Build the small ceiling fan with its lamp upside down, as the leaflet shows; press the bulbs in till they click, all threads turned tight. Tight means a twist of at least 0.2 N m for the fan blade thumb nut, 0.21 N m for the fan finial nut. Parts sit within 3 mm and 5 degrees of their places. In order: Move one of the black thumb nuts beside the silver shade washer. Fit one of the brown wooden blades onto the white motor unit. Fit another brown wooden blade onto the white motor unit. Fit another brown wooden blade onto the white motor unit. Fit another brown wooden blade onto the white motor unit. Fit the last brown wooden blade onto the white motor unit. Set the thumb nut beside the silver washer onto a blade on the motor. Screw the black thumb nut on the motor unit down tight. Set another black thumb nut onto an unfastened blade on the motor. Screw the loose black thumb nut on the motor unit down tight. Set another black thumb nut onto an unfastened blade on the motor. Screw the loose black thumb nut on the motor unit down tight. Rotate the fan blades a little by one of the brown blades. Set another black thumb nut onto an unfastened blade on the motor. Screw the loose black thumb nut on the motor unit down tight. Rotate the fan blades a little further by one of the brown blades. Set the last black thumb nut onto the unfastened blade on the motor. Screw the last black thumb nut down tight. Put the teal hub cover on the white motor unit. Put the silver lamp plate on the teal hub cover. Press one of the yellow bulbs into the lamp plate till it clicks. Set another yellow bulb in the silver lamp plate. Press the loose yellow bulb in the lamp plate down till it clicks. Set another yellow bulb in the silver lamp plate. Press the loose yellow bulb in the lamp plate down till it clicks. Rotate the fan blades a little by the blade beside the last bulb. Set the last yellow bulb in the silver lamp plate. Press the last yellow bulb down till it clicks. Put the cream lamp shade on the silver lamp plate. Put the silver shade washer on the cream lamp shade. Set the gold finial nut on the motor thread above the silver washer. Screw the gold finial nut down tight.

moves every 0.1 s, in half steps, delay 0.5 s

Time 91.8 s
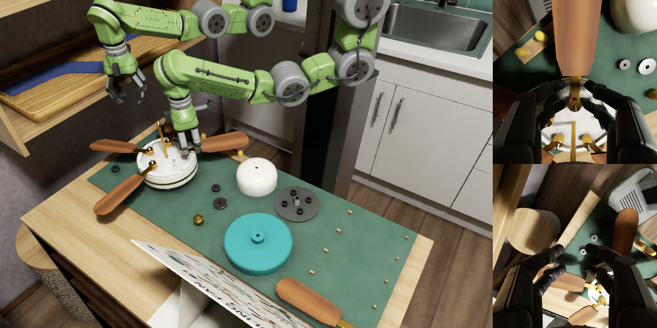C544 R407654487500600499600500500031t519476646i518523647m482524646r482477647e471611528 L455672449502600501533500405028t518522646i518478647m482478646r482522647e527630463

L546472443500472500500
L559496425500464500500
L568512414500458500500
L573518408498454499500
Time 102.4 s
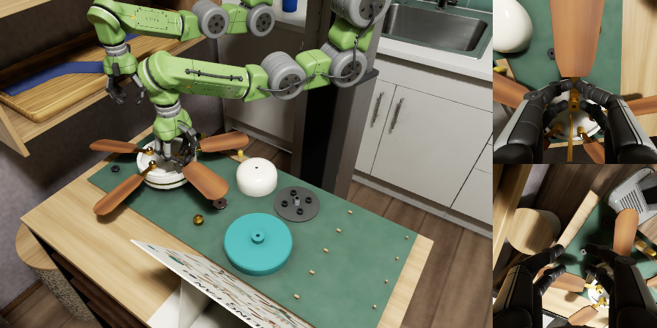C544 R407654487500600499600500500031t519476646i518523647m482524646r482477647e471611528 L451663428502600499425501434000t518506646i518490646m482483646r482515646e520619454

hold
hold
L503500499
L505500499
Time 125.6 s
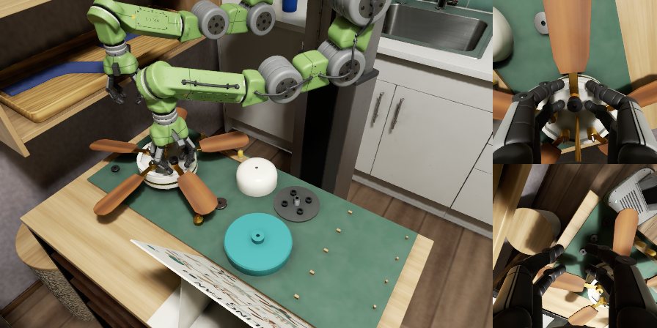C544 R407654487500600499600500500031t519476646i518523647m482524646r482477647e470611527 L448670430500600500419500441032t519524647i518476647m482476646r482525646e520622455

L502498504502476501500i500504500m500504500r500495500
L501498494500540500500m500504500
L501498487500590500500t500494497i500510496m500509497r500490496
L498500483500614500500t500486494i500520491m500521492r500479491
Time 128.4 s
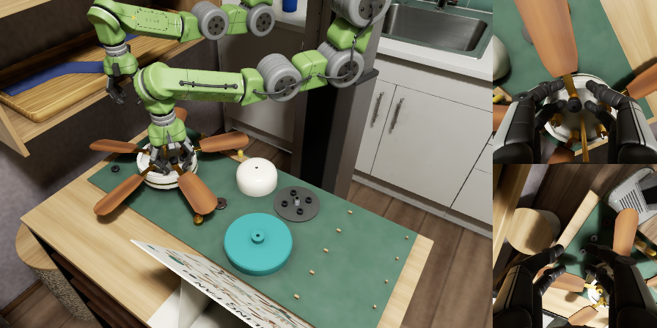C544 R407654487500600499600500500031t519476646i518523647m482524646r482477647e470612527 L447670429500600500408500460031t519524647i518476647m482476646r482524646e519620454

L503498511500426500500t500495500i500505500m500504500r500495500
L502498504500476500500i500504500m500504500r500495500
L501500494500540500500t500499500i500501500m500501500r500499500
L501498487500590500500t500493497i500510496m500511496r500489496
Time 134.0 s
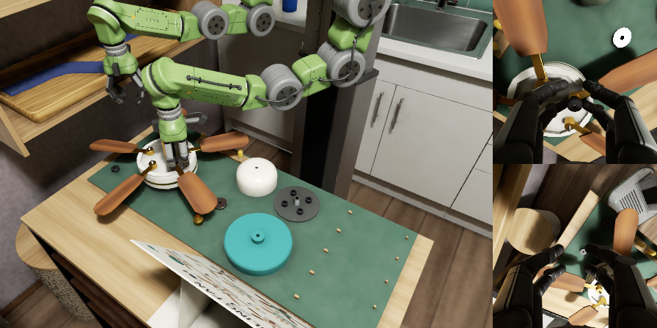C544 R407654487500600499600500500031t519476646i518523647m482524646r482477647e470612527 L450670434500600500512500401019t519518647i518483647m482481647r482520647e521629457

L487496490499618502500t500495497i500507496m500526488r500476489
L485496494499618502500t500502500i500498501m500517493r500486494
L485496498500618500500t500508503i500489505m500507498r500495499
L486496501500610500500t500510503i500486505m500504499r500499500
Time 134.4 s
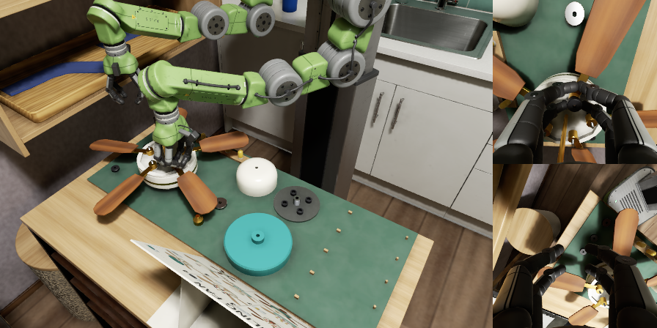C544 R407654487500600499600500500031t519476646i518523647m482524646r482477647e470612527 L449670431501600500443501418000t519508642i518498640m482482646r482517646e520625455

Re497502498 L490496501499572502500t500509503i500487504m500502499r500500499e492476498
L497498501501532503500t500508502i500488503m500498500r500503500
L502498501499510502500t500506501i500489502m500496500r500506500
L503500502500502500500m500496500r500506501
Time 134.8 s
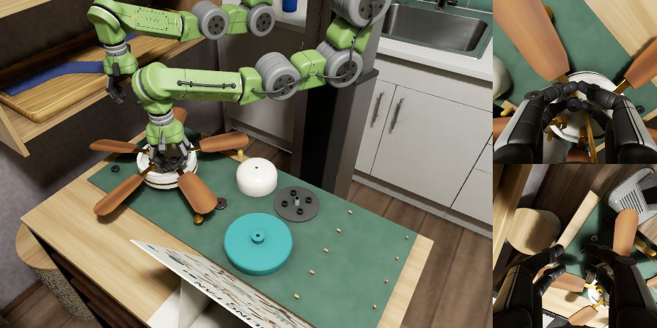C544 R407654488500600499600500500031t519476646i518523647m482524646r482477647e470612527 L446670429500600500400500492000t519510642i518498640m482482646r482516646e518619454

hold
hold
L510498499500450500500i500501500
L518498497500402500500i500501500
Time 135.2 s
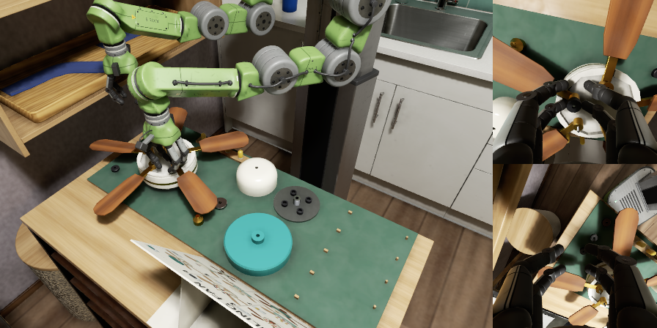C544 R407654487500600499600500500031t519476646i518523647m482524646r482477647e470612527 L443670429500600500411500546024t519522646i518481646m482480647r482519646e516615454

Re497492498 L522500499500384500500
L520500502500382500500
L519498506500382500500
L517498510500382500500
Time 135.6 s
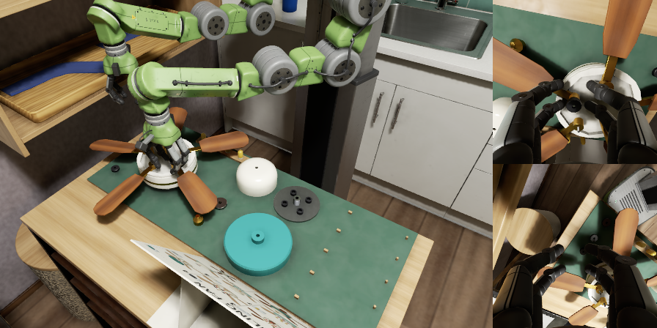C544 R407654487500600499600500500031t519476646i518523647m482524646r482477647e470612527 L443670429500600500410500543033t519524646i518475647m482476647r482524647e516615454

L514500512500384500500
L512500516500384500500t500498500i500503500m500503500r500497500
L509500517500382500500t500495500i500505500m500505500r500495500
L504498516500390500500i500505500m500505500r500495500
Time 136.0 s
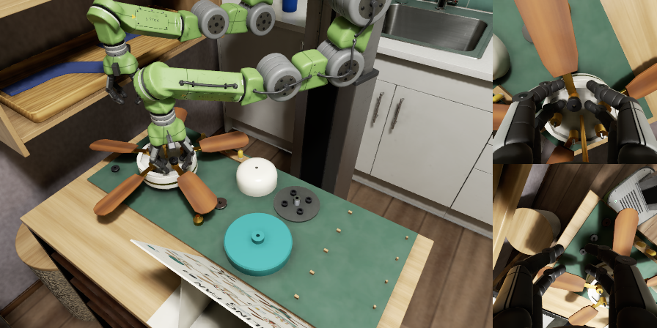C544 R407654487500600499600500500031t519476646i518523647m482524646r482477647e470611527 L447670429500600500409500459032t519524646i518476647m482476647r482524647e519620454

L502498513500426500500t500495500i500505500m500505500r500495500
L502498504500476500500t500496500i500504500m500505500r500496500
L501498494500538500500t500494498i500510496m500511496r500489496
L502500485500590500500t500485493i500524489m500525488r500474488
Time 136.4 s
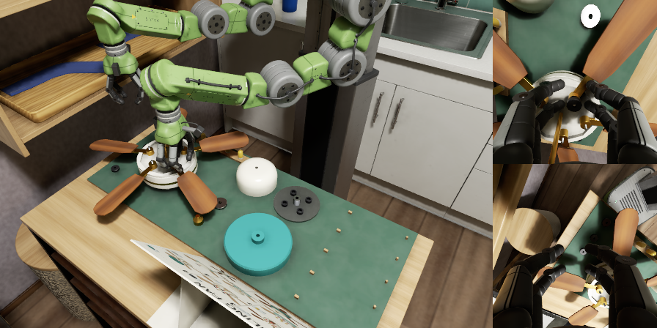C544 R407654487500600499600500500031t519476646i518523647m482524646r482477647e470611527 L450670432500600500472500404030t519523646i518478647m482477647r482523647e521626456

L500500484500614500500t500477487i500534479m500537478r500462478
L496498484500620500500t500483491i500524486m500535481r500466481
L493496484500620500500t500491495i500512493m500529485r500471485
L492496486500618500500t500498499i500503499m500520492r500481492
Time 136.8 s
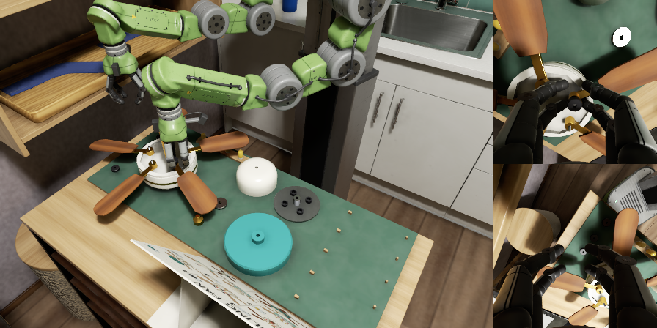C544 R407654487500600499600500500031t519476646i518523647m482524646r482477647e471611527 L450670433500600499511499401018t519517646i518483647m482481647r482520647e521629457

L488496489499618502500t500505502i500493503m500510496r500490497
L487496490499618502500t500510503i500486505m500503499r500498499
L485496494499618502500
L485498498499612502500t500502500i500496501m500509497r500492497
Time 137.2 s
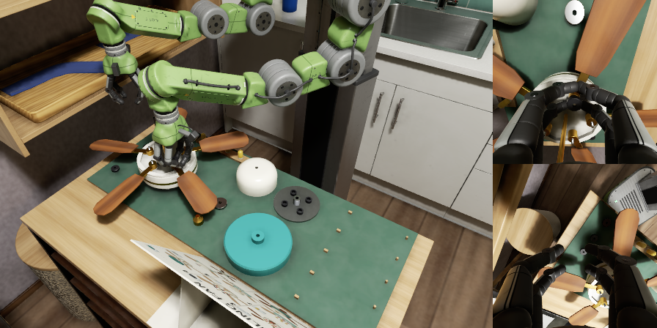C544 R407654488500600499600500500031t519476646i518523647m482524646r482477647e470611528 L448670431500600500434500425000t519508642i518498640m482483646r482516645e520625455

L491498499499576502500t500501500i500499500m500506498r500495498
L497496498499526502500t500504501i500494501m500500499r500502500
L506496494499462502500t500508502i500489502m500496500r500506501
L514498492499410502500i500490502m500495500r500506501
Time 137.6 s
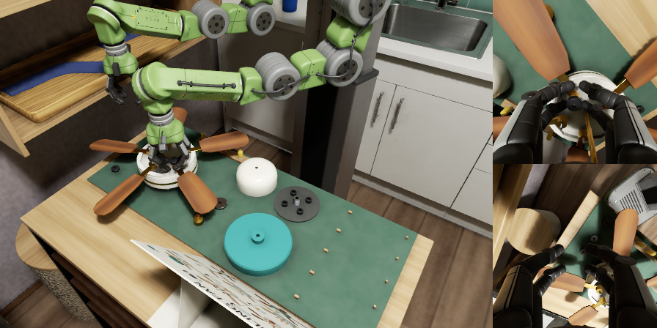C544 R407654488500600499600500500031t519476646i518523647m482524646r482477647e471611528 L446670429500600500400500502010t519515644i518489644m482481646r482518646e518619454

L520500498500386500500t500503501i500495501r500505501
L521498503500382500500r500502500
L520498509500382500500
L518498513500382500500
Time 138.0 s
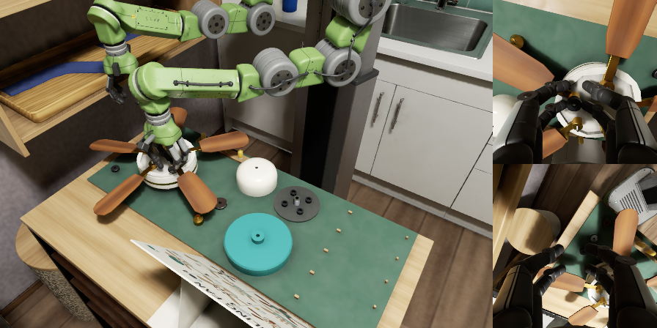C544 R407654488500600499600500500031t519476646i518523647m482524646r482477647e470611527 L444670429500600500408500540020t519519645i518483645m482480646r482519646e516616454

L515498513500382500500
L511500513500384500500t500497500i500502500m500502500r500497500
L507500516502382501500t500495500i500504500m500504500r500495500
L503500518502390501500t500495500m500504500
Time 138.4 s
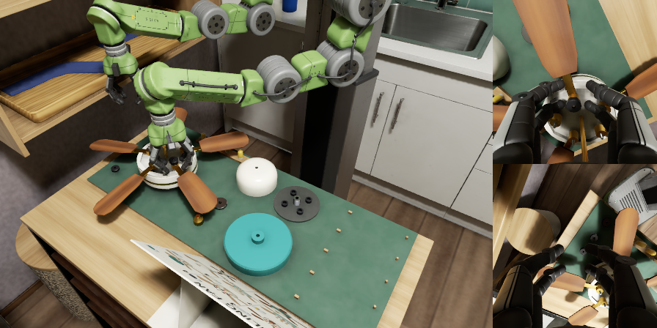C544 R407654487500600499600500500031t519476646i518523647m482524646r482477647e471611527 L447670428500600500405500470031t519524647i518477646m482476646r482524647e519621454

L502498513501426498500t500495500i500504500m500504500r500495500
L502498504501474498500i500504500m500504500r500496500
L503498495500540500500i500504500m500504500
L503500486500592500500t500497499i500504499m500505499r500494498
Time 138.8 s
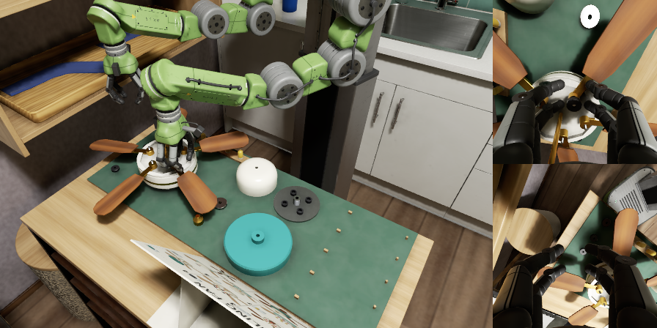C544 R407654487500600499600500500031t519476646i518523647m482524646r482477647e470611527 L450670432500600499473499404029t519522647i518477646m482476646r482523646e521627456

L498498483500614500500t500489496i500515494m500517494r500482493
L495498485500618500500t500482491i500524488m500527487r500472486
L491498488500618500500
L488498489500618500500t500509504i500489505m500502500r500499500
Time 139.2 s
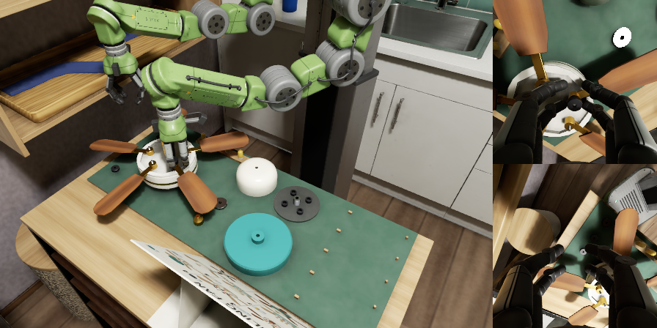C544 R407654487500600499600500500031t519476646i518523647m482524646r482477647e471611527 L450670433500600500512500401018t519517647i518482646m482480647r482519647e520630456

L486496492499618502500r500499501
L486496497499618502500t500509504m500503501
L487498499500618500500t500503501i500495502m500505500
L486500501500610500500t500504500i500496500m500503499r500500499
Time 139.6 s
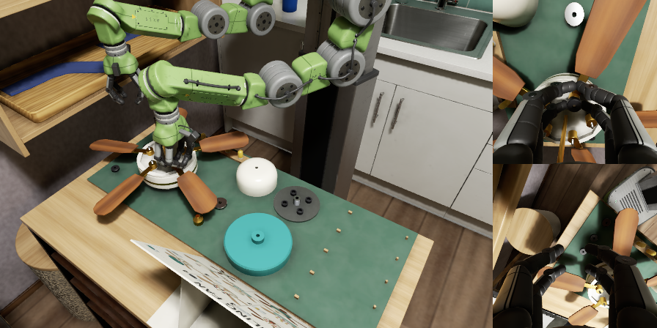C544 R407654487500600499600500500031t519476646i518523647m482524646r482477647e471611527 L449670430500600500434500425000t519506642i518495641m482482646r482517646e520626455

L492500502499574502500t500508500i500492500m500497499r500506499
L499498502499524502500i500492500m500496498r500507499
L507498500500460500500m500496499
L515498497500410500500r500502500
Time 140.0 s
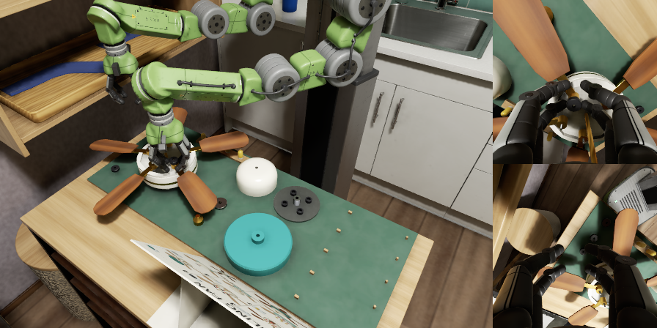C544 R407654487500600499600500500031t519476646i518523647m482524646r482477647e471611528 L445670429500600500400500503015t519516647i518485646m482481648r482518647e518620454

L522500499500386500500
L521500503501382503500
L519498506499382502500
L517500510500382500500
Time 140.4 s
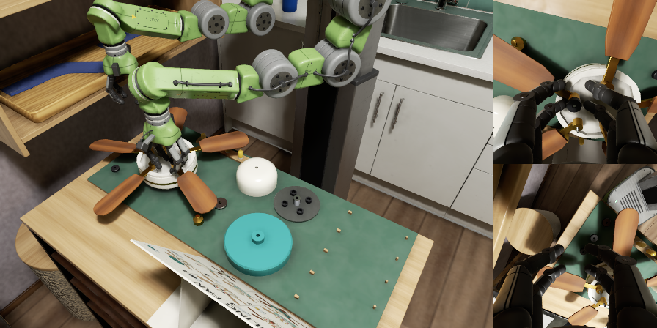C544 R407654487500600499600500500031t519476646i518523647m482524646r482477647e471611527 L444670429500600500408500540029t519523647i518478646m482478646r482523646e516617454

L515498513501382498500
L512500516501384498500t500497500i500502500m500502500r500497500
L506498517500382500500t500495500i500505500m500504500r500495500
L504498516500390500500t500495500m500504500
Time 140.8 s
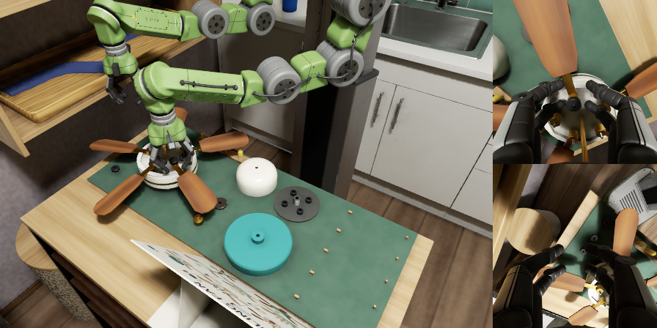C544 R407654487500600499600500500031t519476646i518523647m482524646r482477647e471611528 L447670429499600500409499460032t519524647i518476646m482476646r482524647e519622454

L505498512500428500500t500495500i500505500m500504500r500495500
L502500504500474500500i500505500m500504500r500495500
L501500494500538500500t500497499i500504499m500504499r500495499
L502500485500592500500t500489495i500516493m500517493r500482492
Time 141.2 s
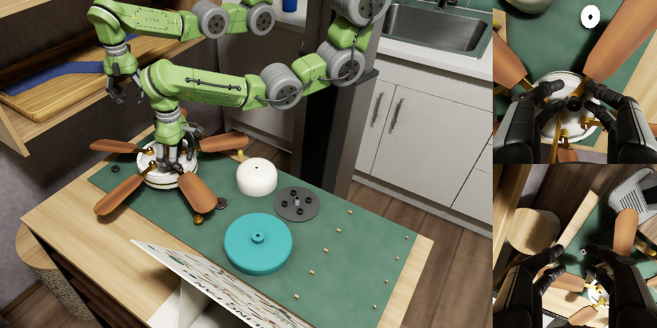C544 R407654487500600499600500500031t519476646i518523647m482524646r482477647e470611527 L450670432500600500473500404029t519522647i518477646m482477646r482523647e520628456

L500498484500614500500t500481490i500527486m500530485r500470485
L496498484500618500500t500482491i500526486m500532484r500469484
L492496486500618500500t500490495i500514493m500529486r500472486
L491496488500618500500t500497498i500505498m500521491r500480491
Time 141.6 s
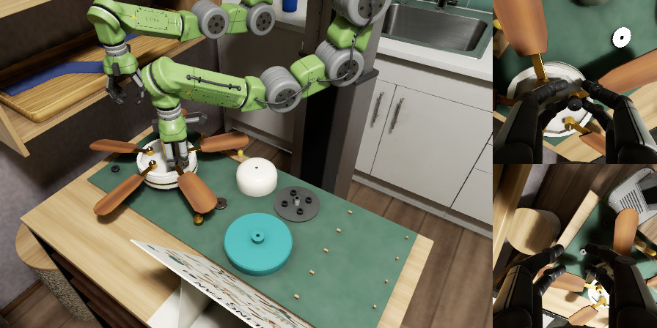C544 R407654487500600499600500500031t519476646i518523647m482524646r482477647e471611527 L450670433500600499512499401018t519516647i518483646m482480647r482519647e520630456

L487496490500618500500t500510504i500487506m500502501r500500501
L485496494499618502500t500510504i500487506
L485498498499618502500m500504501
L487498502500610500500t500507502i500491502m500501500r500503501
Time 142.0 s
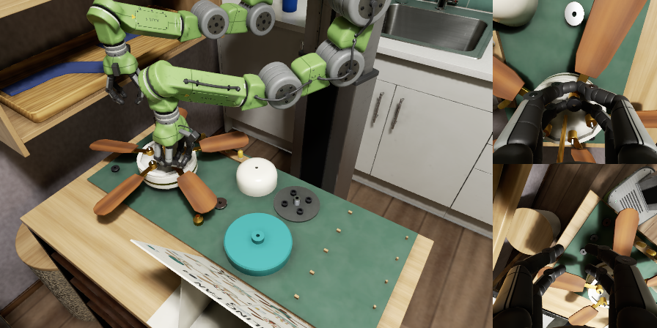C544 R407654487500600499600500500031t519476646i518523647m482524646r482477647e471611528 L449670430500600500434500425000t519507642i518496640m482482646r482516645e520627455

L492498502500574500500t500509500i500491500m500496499r500507500
L496500502502534501500t500507500m500495499r500507500
Lt500504500m500495499
Lm500498499r500501499
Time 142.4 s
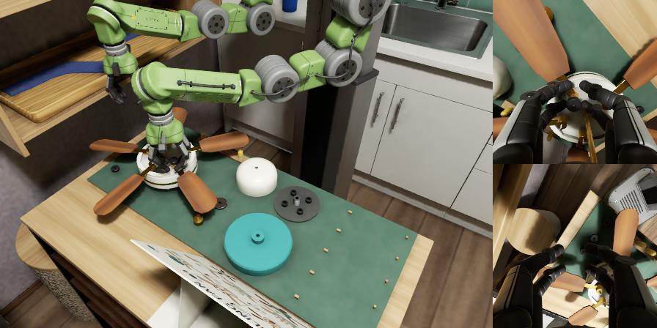C544 R407654488500600499600500500031t519476646i518523647m482524646r482477647e471611528 L446670429500600500400500491010t519514645i518488645m482480647r482518647e517621454

Lm500499500
Lt500499500
L504498500499492502500
L510498499499452502500
